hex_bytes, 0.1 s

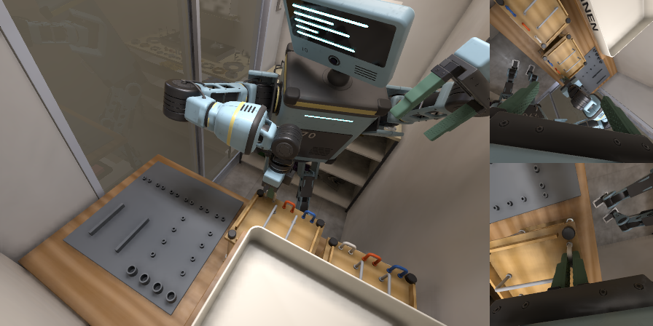R 142 562 449, 0 100 0, 49 0 87, 7. L 323 198 333, -43 90 -1, -89 -42 -17, 110. Base. Camera 780, 7 70 71, 100 -10 0

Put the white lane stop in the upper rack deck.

80080181C800800800FFF800800800800800800000800800800
